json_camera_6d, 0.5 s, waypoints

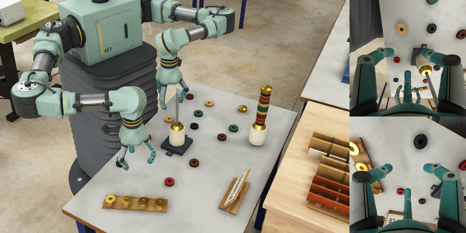R -129 139 1164, 0 79 61, 62 -48 62, 76, tips 0 -45 146, 40 23 146, -40 23 146. L -21 -61 1310, -1 79 61, 99 -7 9, 66, tips 0 41 146, 36 -21 147, -36 -21 146. Base. Camera 888, 1 -79 -61
{"right": {"position": [-0.129, 0.139, 1.164], "rotation": [-0.785, -0.380, 0.490, 0.620, -0.479, 0.622], "gripper": 0.076, "thumb": [0.000, -0.045, 0.146], "index": [0.040, 0.023, 0.146], "middle": [-0.040, 0.023, 0.146]}, "left": {"position": [-0.021, -0.061, 1.310], "rotation": [-0.115, -0.605, 0.788, 0.993, -0.065, 0.095], "gripper": 0.066, "thumb": [0.000, 0.041, 0.146], "index": [0.036, -0.021, 0.147], "middle": [-0.036, -0.021, 0.146]}, "base": [0.000, 0.000, 0.000]}

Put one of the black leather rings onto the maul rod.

{"right": {"position": [-0.128, 0.139, 1.165], "rotation": [-0.785, -0.380, 0.490, 0.620, -0.478, 0.622], "gripper": 0.076, "thumb": [0.000, -0.045, 0.146], "index": [0.040, 0.023, 0.146], "middle": [-0.040, 0.023, 0.146]}, "left": {"position": [-0.020, -0.061, 1.311], "rotation": [-0.115, -0.604, 0.788, 0.993, -0.064, 0.096], "gripper": 0.066, "thumb": [0.000, 0.041, 0.146], "index": [0.036, -0.021, 0.147], "middle": [-0.036, -0.020, 0.146]}, "base": [0.000, 0.000, 0.104]}
